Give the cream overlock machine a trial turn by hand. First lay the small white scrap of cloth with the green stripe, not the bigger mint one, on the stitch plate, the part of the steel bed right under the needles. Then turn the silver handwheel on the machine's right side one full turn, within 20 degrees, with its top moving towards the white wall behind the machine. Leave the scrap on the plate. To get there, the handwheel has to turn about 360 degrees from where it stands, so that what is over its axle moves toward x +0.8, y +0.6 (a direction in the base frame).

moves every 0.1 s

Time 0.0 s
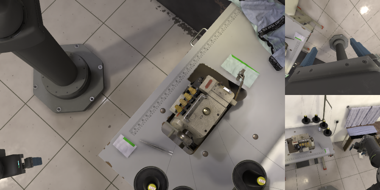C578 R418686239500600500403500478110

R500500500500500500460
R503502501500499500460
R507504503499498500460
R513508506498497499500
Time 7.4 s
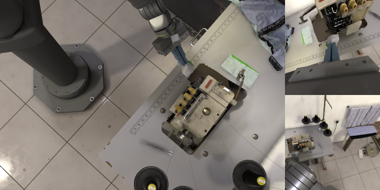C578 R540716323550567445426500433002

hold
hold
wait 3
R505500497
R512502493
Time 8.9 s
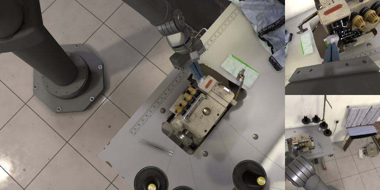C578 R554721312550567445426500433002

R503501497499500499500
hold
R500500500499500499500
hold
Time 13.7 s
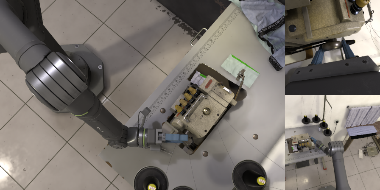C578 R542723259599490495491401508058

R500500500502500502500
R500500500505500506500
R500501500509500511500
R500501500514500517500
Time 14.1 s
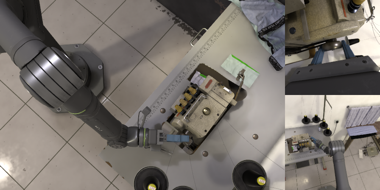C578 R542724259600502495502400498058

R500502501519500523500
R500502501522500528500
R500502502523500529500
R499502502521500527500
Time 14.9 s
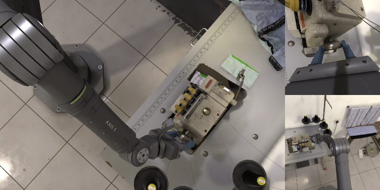C578 R540726259571568519566446447058

R500499502512500515513
R500499501508500509500
hold
hold
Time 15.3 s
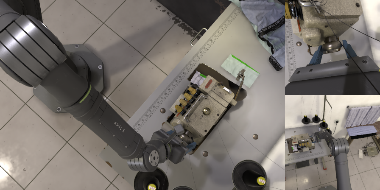C578 R540726259562574525571459443071

hold
hold
hold
R500500500498500497500
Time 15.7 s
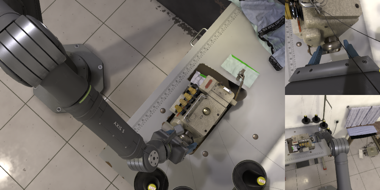C578 R540726259563574525571459443071

R500500500495500494500
R501499500490500487500
R502499500485499481500
R502498499482500478500
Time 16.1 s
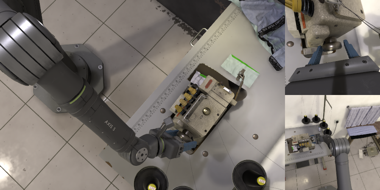C578 R541725260577562514560436452071

R501498499481500477500
R501498498480500475500
R502498498478500472500
R501498498475501469500
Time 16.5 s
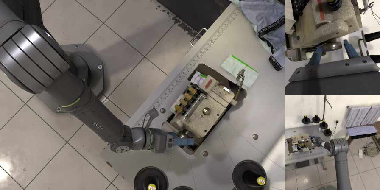C578 R542724259595530499529407477071

R500497498476501470500
R500496499478500473500
R501497500483500478500
R500498501489500485478
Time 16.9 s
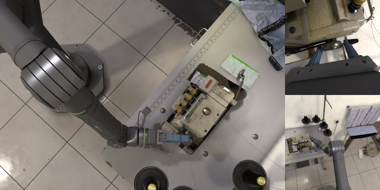C578 R541723258600495495495400504071

R500499501494500492500
hold
hold
hold
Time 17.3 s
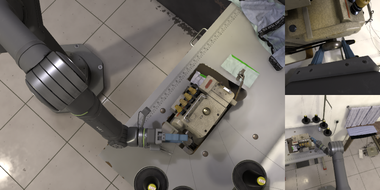C578 R541723259599490495491401508058

hold
R501500500501500501500
R501500500504500504500
R501500500507499509500
R501501500513499515500
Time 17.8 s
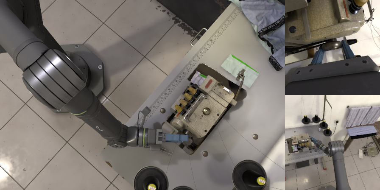C578 R541723259600497495497400503058

R501502500517500521500
R501502501521500526500
R501502502523499529500
R500502502522499528500
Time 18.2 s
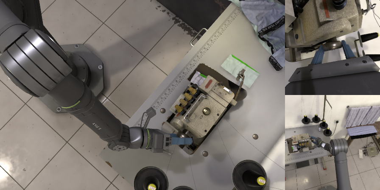C578 R541725259594534500532409473058

R500502502520500526500
R500501502519500525500
R500501502519499523500
R500500502517499521500
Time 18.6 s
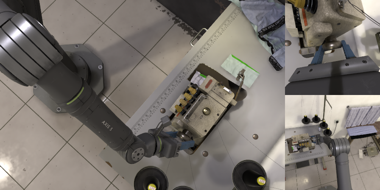C578 R541726259575564515562439450058

R500500502513500517500
R501499501509500512513
R501499501505500506500
hold
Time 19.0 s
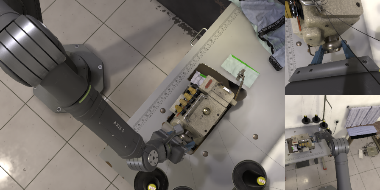C578 R540726259562574525571459442058

hold
hold
hold
R500500500499500498500
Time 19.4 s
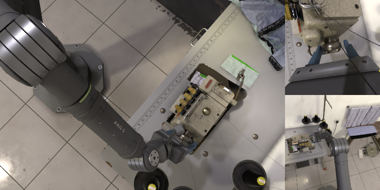C578 R541725260562574525571459442071

R500500500496500495500
R501500500492499490500
R501499500487499483500
R501499499483500479500
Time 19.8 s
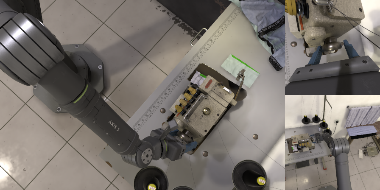C578 R541725260573566518564443449071

R501499498482500477500
R501499498481500476500
R501497498479500473500
R502497499476500470500
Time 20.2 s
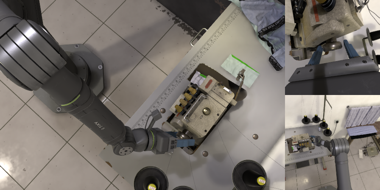C578 R541725259592539503538413469071

R501497498475501470500
R500496499477501472500
R500497499481501476500
R500498500486500482478
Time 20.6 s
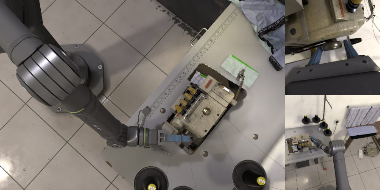C578 R541724258600500495500400501071

R501498501492500489500
hold
hold
hold
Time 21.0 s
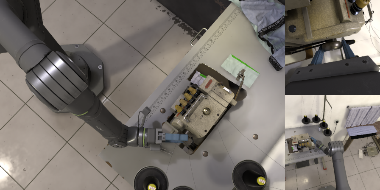C578 R541723259599490495491401508058

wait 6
R501499500
hold
R501499500500499500500
hold
hold
R501499500502499503500
R501500501506499506500
R501500501510499512500
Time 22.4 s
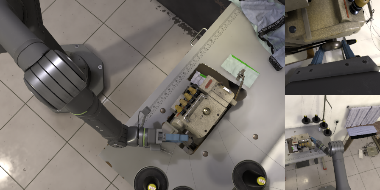C578 R541723259600495495495400504058

R501501501515499518500
R500502501520500524500
R500502502523499528500
R500502502522499528500
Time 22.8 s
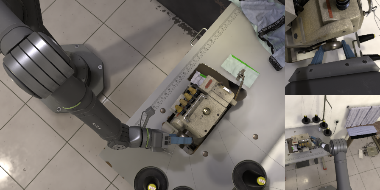C578 R541724259596529499528407477058

R500501503521500527500
R500501503520500525500
R500500503519499523500
R500500503519499523500
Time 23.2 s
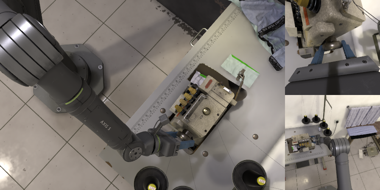C578 R541726259578562513559435452058

R500499502515500518500
R500499502511500513513
R501498502506500507500
R501498501
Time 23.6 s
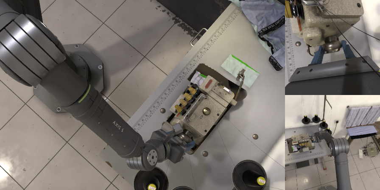C578 R540726259563574524571458443058

hold
hold
hold
R500501500500500499500
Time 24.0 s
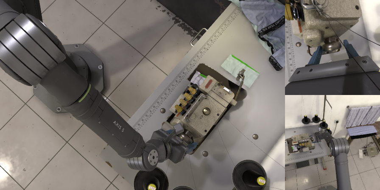C578 R541725260564573524570458443071

R500501500497500496500
R500500500493500492500
R501499500489499485500
R502498499485499480500
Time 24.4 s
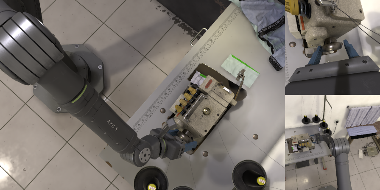C578 R541725260575564516562440450071

R501499499482500477500
R501498499481500476500
R501498498479500474500
R502497498476501471500
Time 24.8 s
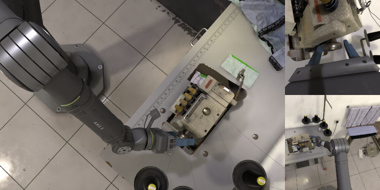C578 R541724259593536501535410472071

R501497498476501470500
R500497499476501471500
R500497499480501475500
R501498501486500482500
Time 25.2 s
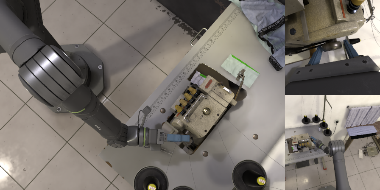C578 R541723259600498494498400502071

R500498501491499488478
hold
hold
R501500500
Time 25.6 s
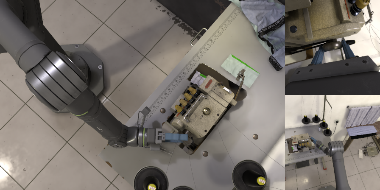C578 R541723259599490495491401508058

hold
hold
R501499500502500502500
R501499500505500505500
R501500500509500511500
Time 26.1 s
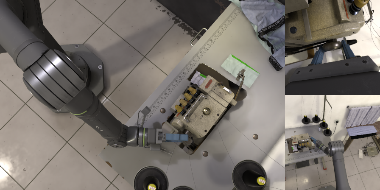C578 R541723259600496495497400503058

R501501500514500517500
R501501500519500522500
R501502501522500527500
R501502501522500528500
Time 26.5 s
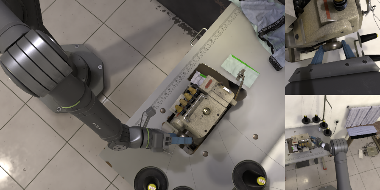C578 R541724259595532500531409474058

R500502501521500527500
R500501502520500525500
R500501502519500524500
R500501502518500523500
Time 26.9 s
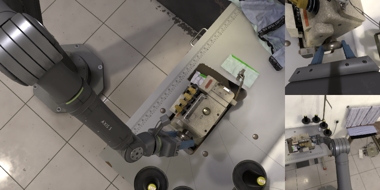C578 R541725259576563514561438451058

R500500502516500520500
R500500501512500515513
R501500501507500508500
hold
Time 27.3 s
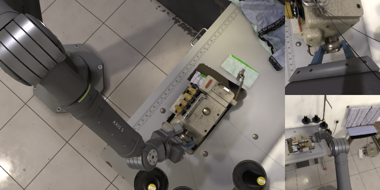C578 R540726260563574524571458443058

hold
hold
hold
hold
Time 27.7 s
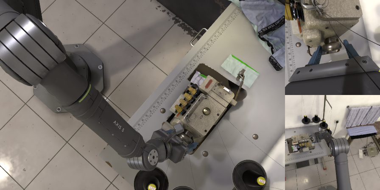C578 R541725260564573524570458443071

R499500500498500497500
R500500499494500493500
R501499500490499487500
R502498500485499481500
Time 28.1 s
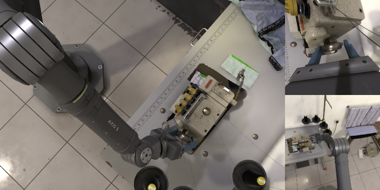C578 R541725260573566517564442449071

R501498499482500477500
R501499498481500476500
R501499498480500475500
R502498499477501471500
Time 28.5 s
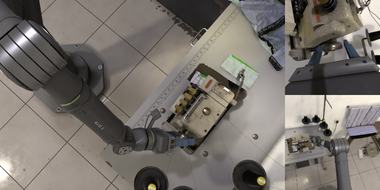C578 R541725259592538502537412470071

R501496498476501470500
R501497498476501470500
R501497499479500474500
R501498500484500481500
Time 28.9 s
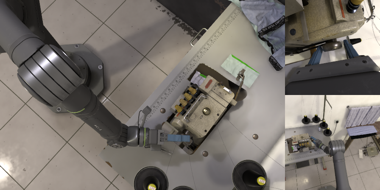C578 R542723259600499495499400501071

R500498500490500487478
R500499501496500493500
hold
hold
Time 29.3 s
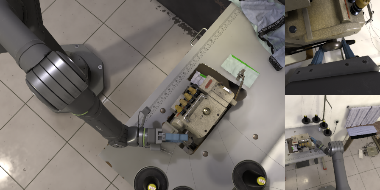C578 R542723259599490495491401507058

hold
R500499500
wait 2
R500499500502500503500
R500500500506500508500
R500501500511500514500
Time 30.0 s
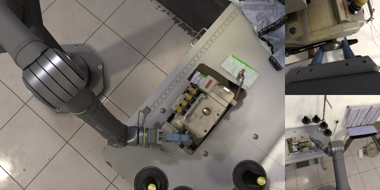C578 R542723259600499495499400501058

R500501501515500519500
R500502501518500523500
R500502502521499526500
R500502502522499527500
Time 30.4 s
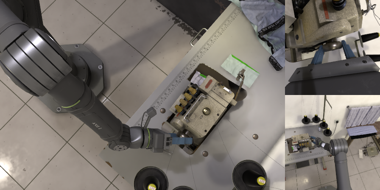C578 R541725259594534500533410473059

R499502502521500527500
R499501502520500525500
R499501502518500523500
R499500502515499519500
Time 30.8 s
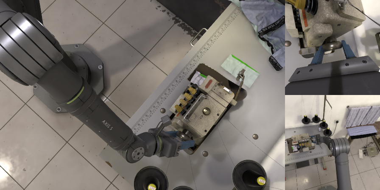C578 R541726259576564514561438450058

R500499502511499514513
R500499501507499508500
R500499501503499503500
hold
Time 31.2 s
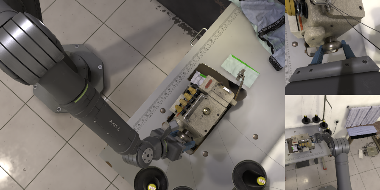C578 R541726260569570520567450446068

hold
hold
R500500500
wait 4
R500501500
hold
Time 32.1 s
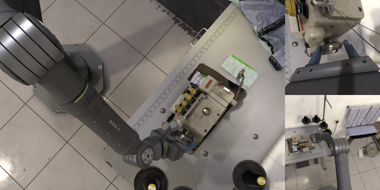C578 R541725260569570520567449446071

hold
hold
R499499500498500498500
R497497499496500495512
R495495499493500491500
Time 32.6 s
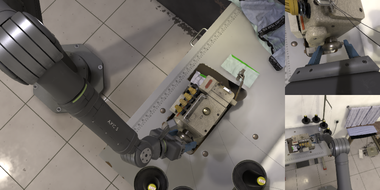C578 R540725260571568518565445448071

R491493498490500488529
R484490499488500485500
R478487498488500484512
R474487498488500485500
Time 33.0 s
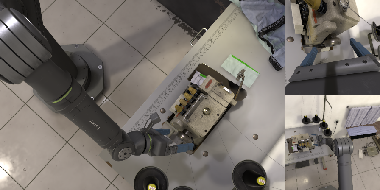C578 R534721259584554508552426458110

R472488499489500487500
R477491500492500490500
R482494500494500493500
R491498501
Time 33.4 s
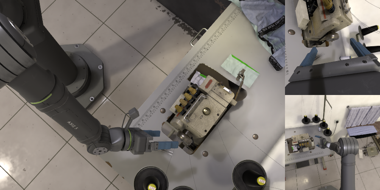C578 R524717259591541502540414468110

R497499501
hold
R500500500
hold
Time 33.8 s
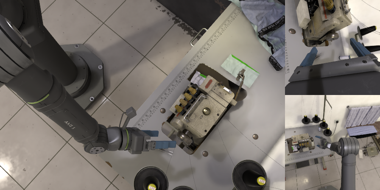C578 R523717259591541502539413469110

hold
hold
hold
hold
